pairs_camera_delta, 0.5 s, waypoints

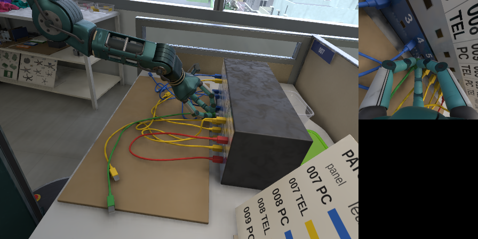R 102 -29 730, 71 63 31, 24 21 -95, 7, tips 0 -15 151, 4 2 149, -14 8 151. Base. Camera 442, 7 -82 -57

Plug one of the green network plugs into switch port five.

position x=+11 y=+1 z=-1 grip=-7 thumb thumb_x=+0 thumb_y=+6 thumb_z=-3 index index_x=+0 index_y=+0 index_z=-1 middle middle_x=+6 middle_y=-7 middle_z=-4 | base forward=+0 left=+0 turn_left=+0.0
